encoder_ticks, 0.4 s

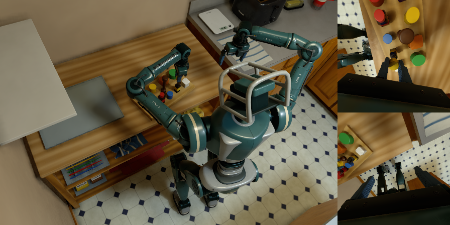R joints 149 29 -121 100 -42 87 -124, 387 -124 291, 1 0 -100, 0 -100 0, 110. L joints 102 38 -86 103 102 -98 154, 436 136 158, 0 -1 -100, 100 -5 0, 24. Torso joints 329. Base. Camera -404 555 1299, 47 -23 -85, -29 -95 10
3740,2375,671,3186,1575,3041,632,110,3204,2477,1069,3224,3207,932,3798,24,329,0,0,2048

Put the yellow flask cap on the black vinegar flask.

3740,2375,671,3186,1575,3041,632,110,3180,2464,1058,3231,3178,959,3814,0,329,0,0,2048
